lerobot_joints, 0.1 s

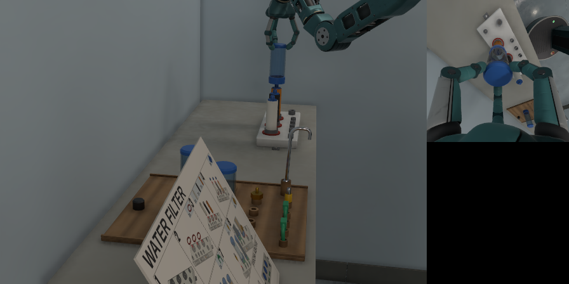R joints 32 51 86 -12 -99 -167, 541 -314 291, 0 0 -100, -63 78 0, 49, tips 0 -32 152, 28 16 152, -29 17 152. Torso joints 728. Base. Camera -17 1489 554, 38 -87 -31, -91 -41 1
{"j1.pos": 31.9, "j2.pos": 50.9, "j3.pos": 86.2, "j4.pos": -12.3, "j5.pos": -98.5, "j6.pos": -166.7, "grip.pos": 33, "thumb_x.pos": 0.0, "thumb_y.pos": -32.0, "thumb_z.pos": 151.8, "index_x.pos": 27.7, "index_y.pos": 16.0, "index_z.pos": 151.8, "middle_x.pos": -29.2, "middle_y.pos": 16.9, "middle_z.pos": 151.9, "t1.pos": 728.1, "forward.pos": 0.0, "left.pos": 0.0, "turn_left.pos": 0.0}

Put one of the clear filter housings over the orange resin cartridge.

{"j1.pos": 32.0, "j2.pos": 48.4, "j3.pos": 85.7, "j4.pos": -12.1, "j5.pos": -95.5, "j6.pos": -166.0, "grip.pos": 23, "thumb_x.pos": 0.0, "thumb_y.pos": -5.2, "thumb_z.pos": 140.2, "index_x.pos": -4.4, "index_y.pos": -2.5, "index_z.pos": 133.5, "middle_x.pos": 3.3, "middle_y.pos": -1.8, "middle_z.pos": 134.3, "t1.pos": 728.1, "forward.pos": 0.0, "left.pos": 0.0, "turn_left.pos": 0.0}
